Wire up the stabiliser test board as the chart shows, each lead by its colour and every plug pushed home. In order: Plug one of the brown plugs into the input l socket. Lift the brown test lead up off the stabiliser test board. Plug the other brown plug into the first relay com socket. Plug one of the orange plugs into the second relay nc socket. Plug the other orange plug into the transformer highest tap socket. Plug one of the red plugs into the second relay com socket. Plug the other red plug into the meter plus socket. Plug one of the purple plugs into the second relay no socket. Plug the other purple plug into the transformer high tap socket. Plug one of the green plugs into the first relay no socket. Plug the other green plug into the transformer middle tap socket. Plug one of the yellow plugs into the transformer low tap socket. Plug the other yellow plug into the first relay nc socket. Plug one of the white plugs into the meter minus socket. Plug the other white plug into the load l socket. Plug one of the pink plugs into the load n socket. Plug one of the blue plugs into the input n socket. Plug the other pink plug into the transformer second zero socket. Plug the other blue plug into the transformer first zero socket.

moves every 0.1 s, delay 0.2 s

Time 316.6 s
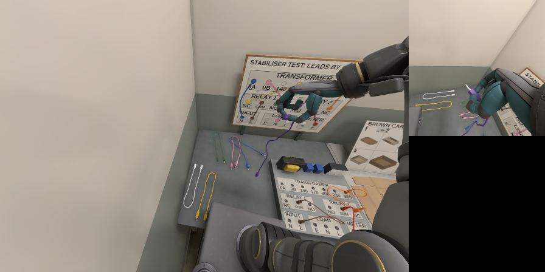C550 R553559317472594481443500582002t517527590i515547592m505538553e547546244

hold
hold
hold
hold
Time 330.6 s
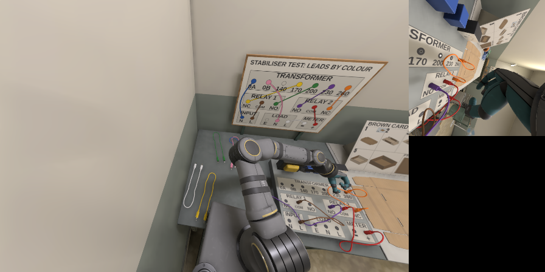C550 R648648300531558425593499537013t514521590i514558592m505537562e536597315

hold
R501498500
hold
R500498500
R500499500
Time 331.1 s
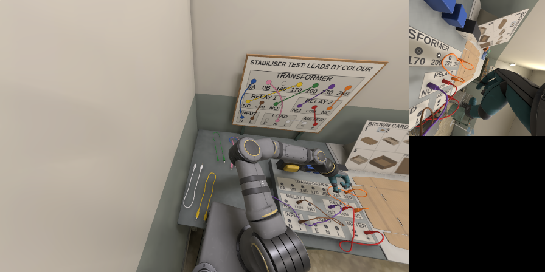C550 R648647300531558424593499537013t514521590i514558592m505537562e536597315

hold
hold
hold
B492499500
B479498501
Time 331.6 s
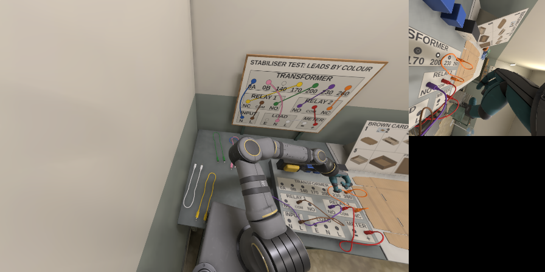C550 R648647300531558424593499537013t514521590i514558592m505537562e535596315

B465496501
B453494501
B445493501
B442493502
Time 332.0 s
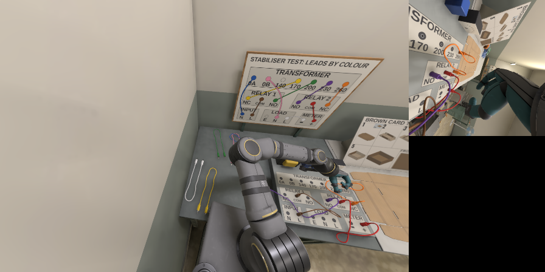C550 R648647300531557424593499537013t514521590i514558592m505537562e536596317

B442494502
B446494502
B455495501
B467496501
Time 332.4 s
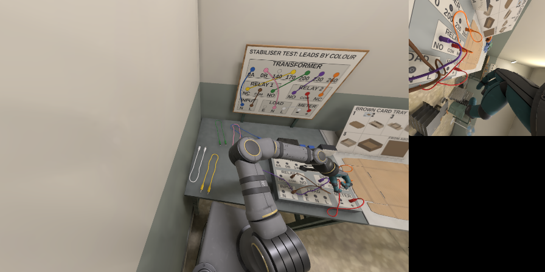C550 R648647301531558424593499537013t514521590i514558592m505537562e536596318

B481498501
hold
hold
hold
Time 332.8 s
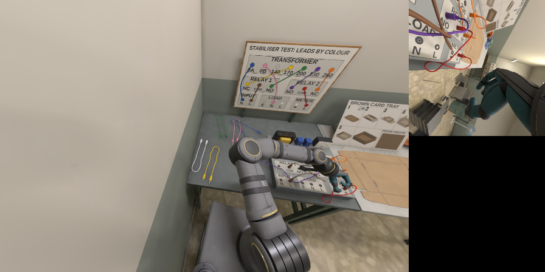C550 R649647301531558424593498537013t514521590i514558592m505537562e536597316

hold
R500486500511505501500
R498477502522511501500
R494475505529515501500
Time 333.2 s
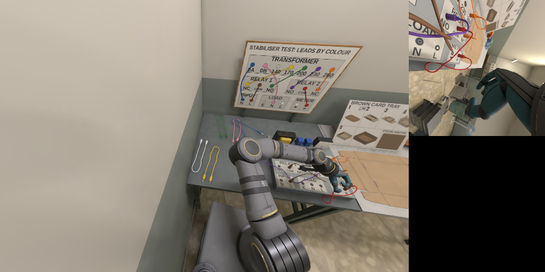C550 R648647300531558425593498537013t514521590i514558592m505537562e535596315

R490481508530516502500
R487486511531518502500
R486490511531519502500
R486494511529520502500
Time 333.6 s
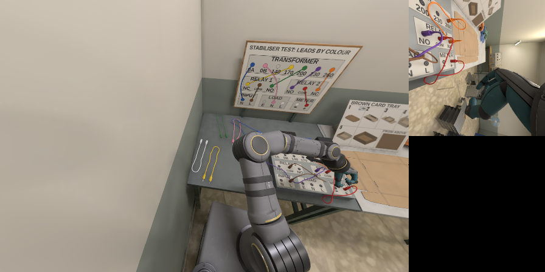C550 R645639303517582445598491517013t514521590i514558592m505537562e536585311

R487496511528520502500
R487497510527520502500
R487498510527521503500
R488499509526522503500
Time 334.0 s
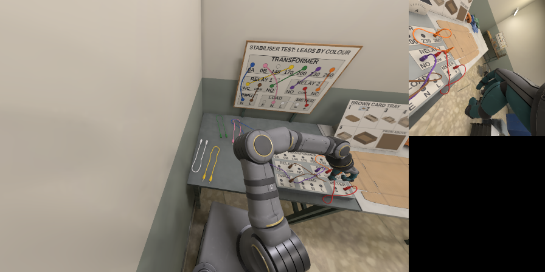C550 R640638308505597476599492489013t514521590i514558592m505537562e535578307

R488500509525522503500
R487501509525523503500
R487501509526524504500
R488502508524524504500
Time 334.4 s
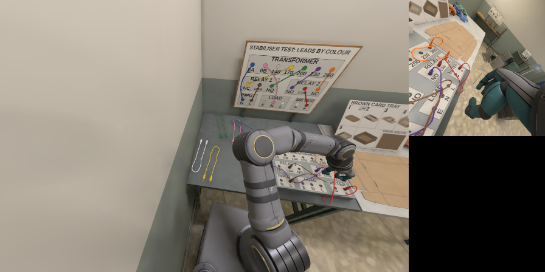C550 R635637313500600509592504461013t514521590i514558592m505537562e534574305

R489502508522523504500
R488502508522524504500
R487502509522525505500
R487502509523526506500
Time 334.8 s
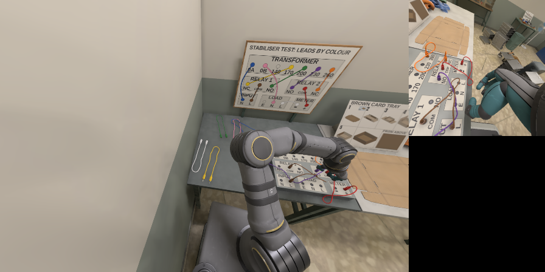C550 R630638317502592538576523439013t514521590i514558592m505537562e532572303

R487502509522527506500
R488502509521527506500
R488503508520526506500
R487503509520527507500
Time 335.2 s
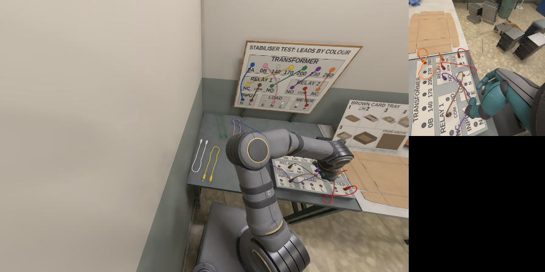C550 R625638321513579560551547428013t514521590i514558592m505537562e529571301

R487503510521528508500
R487503510520528508500
R488502510519527508500
R488502510517526508500
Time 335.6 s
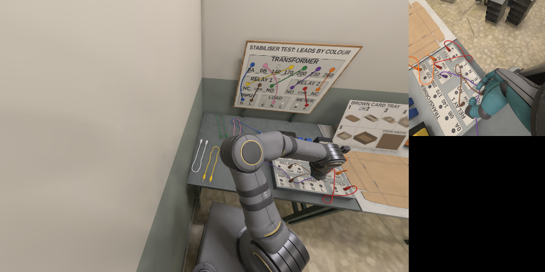C550 R621639325530563571520569430013t514521590i514558592m505537562e525572299

R488502510517526509500
R488502511517526509500
R488502511517527509500
R487502512517528510500
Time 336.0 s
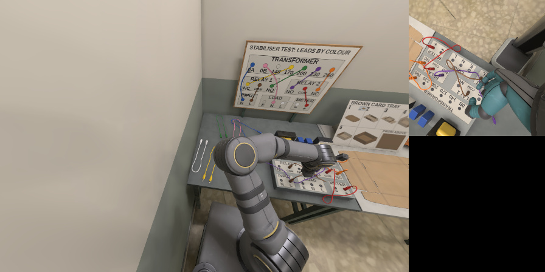C550 R617639328549551571491584446013t514521590i514558592m505537562e521572298

R488502511517528511500
R492502508512520508500
hold
hold
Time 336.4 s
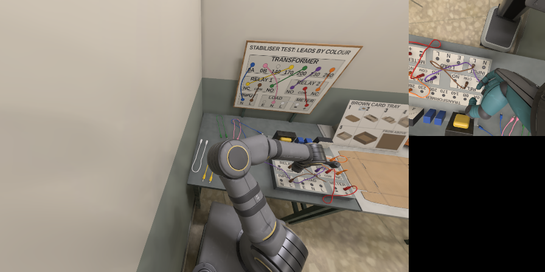C550 R613640332566544561465590472013t514521590i514558592m505537562e517574296

hold
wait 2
R496501504505510504500
R492501508511519508500
R489502511514525510500
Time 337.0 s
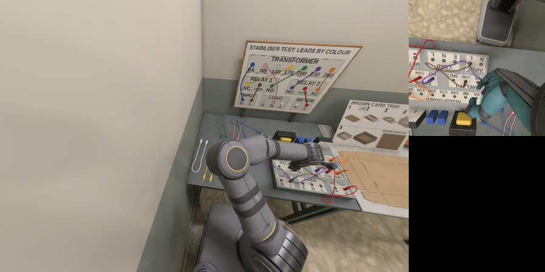C550 R613640332568544559463590476013t514521590i514558592m505537562e516574296

R489503512515527511500
R489504512516528513500e493506499
R489504513516529514500
R489504513515528514500
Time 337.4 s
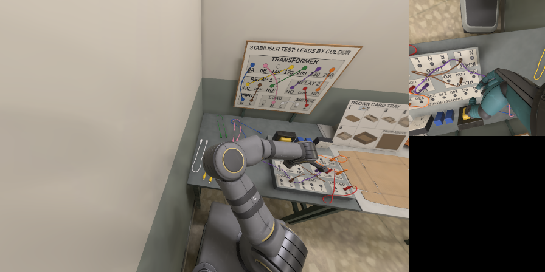C550 R609641335578544545450587502013t514521590i514558592m505537562e513575295

R490504513515527513500
R490505512515528513500
R491505512515528514500
R491505511514527515500
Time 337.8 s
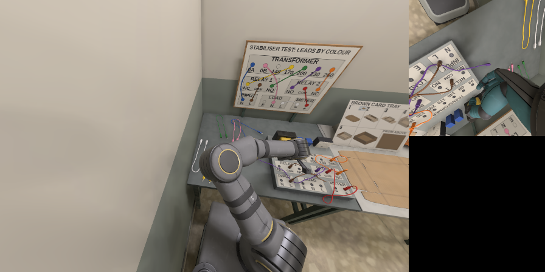C550 R605642339582551526443573537013t514521590i514558592m505537562e511576294

R492505511513526514500
R492507510513526514500
R492508511513527515500
R492509511514528517500
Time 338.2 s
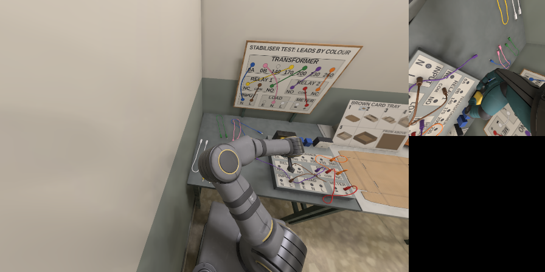C550 R602645343578562507450554568013t514521590i514558592m505537562e511576294

R492509511514529517500e502502503
R493510510514528517500e502502504
R493510509513527516500
R494511509513526516500
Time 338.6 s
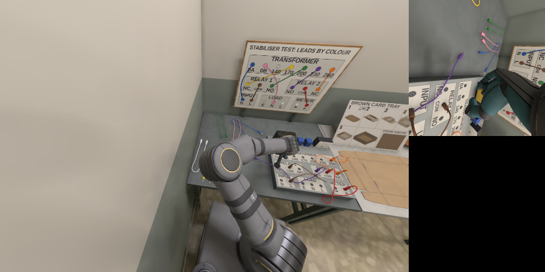C550 R598648346564577494470533590013t514521590i514558592m505537562e512576295

R494512509513526517500
R494514508513526517500
R495515507512526517500e506501505
R495516507511526517500
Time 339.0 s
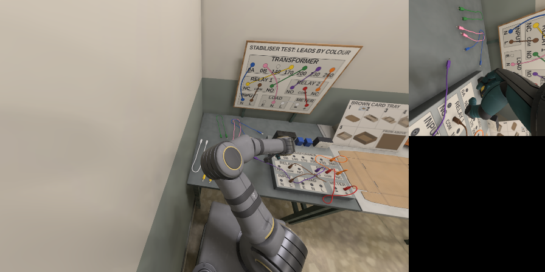C550 R595653349544589489498513599013t514521590i514558592m505537562e513577296

R495517507512526517500
R495519507512527518500
R495521507512527519500
R495523507512526519500e510504509
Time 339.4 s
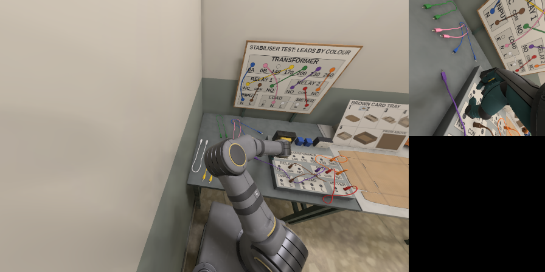C550 R592659352520598492529502596013t514521590i514558592m505537562e516577298

R495523506511524517500e507508510
R494525506507517512500e503512510
R493524507e499515510
R495517505501503502500
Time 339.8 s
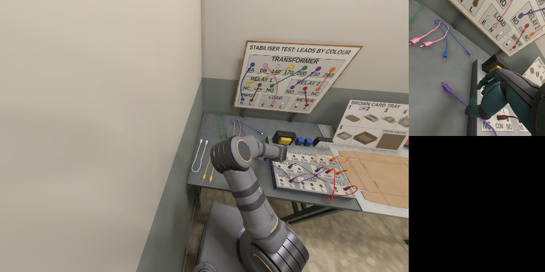C550 R589667355496600504559499581013t514521590i514558592m505537562e519578301

hold
hold
hold
R498509506502502502500
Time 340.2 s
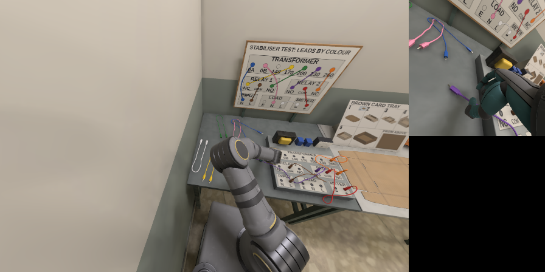C550 R586674357491599508565500576013t514521590i514558592m505537562e519582303

R495519512504505505500
R493527516506507506500
R493529517507508507500
R494527513506506505500e497526509
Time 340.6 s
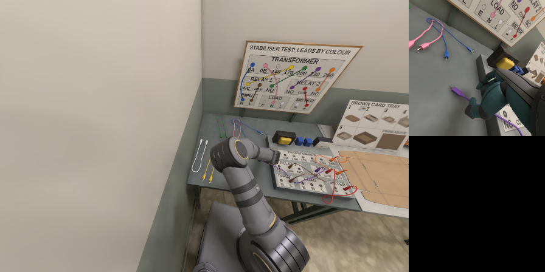C550 R585677359489599510567500574013t514521590i514558592m505537562e520584305

R496523508e497524507
R499518503e497519505
R500514501e499514504
Re499509502
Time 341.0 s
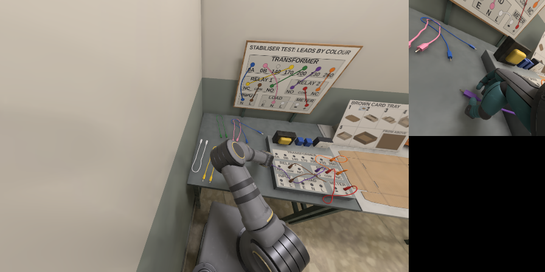C550 R583687364483597518573500569013t514521590i514558592m505537562e520593308

hold
hold
R501500500
hold
